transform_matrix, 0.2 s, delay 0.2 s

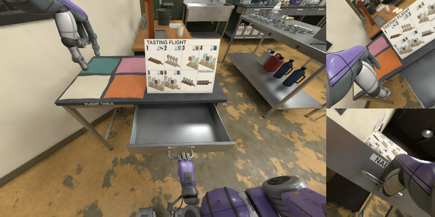R 325 -85 743, 76 2 -65, 65 2 76, 0, tips 15 42 123, 20 51 124, 4 50 124, -13 54 120. L 439 186 1198, 0 0 -100, -100 0 0, 38, tips 15 -10 124, 15 -83 125, 6 -43 74, -10 -40 66. Base. Head 0 50. Camera 158 0 1327, 64 0 -77, 0 -100 0
right matrix: -0.035 0.648 0.761 0.325 0.999 0.025 0.025 -0.085 -0.003 0.761 -0.649 0.743; gripper: 0.000; thumb: 0.015 0.042 0.123; index: 0.020 0.051 0.124; middle: 0.004 0.050 0.124; ring: -0.013 0.054 0.120
left matrix: -0.005 -1.000 -0.003 0.439 -1.000 0.005 -0.004 0.186 0.004 0.003 -1.000 1.198; gripper: 0.038; thumb: 0.015 -0.010 0.124; index: 0.015 -0.083 0.125; middle: 0.006 -0.043 0.074; ring: -0.010 -0.040 0.066
base: 0.000 0.000 0.000
head: -0.001 0.871

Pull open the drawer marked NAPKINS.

right matrix: -0.032 0.645 0.764 0.316 0.999 0.021 0.024 -0.085 -0.001 0.764 -0.645 0.747; thumb: 0.019 0.072 0.108; index: 0.020 0.033 0.114; middle: 0.004 0.047 0.121; ring: -0.012 0.048 0.117
left matrix: -0.005 -1.000 -0.002 0.439 -1.000 0.005 -0.004 0.186 0.004 0.002 -1.000 1.199; middle: 0.006 -0.044 0.074
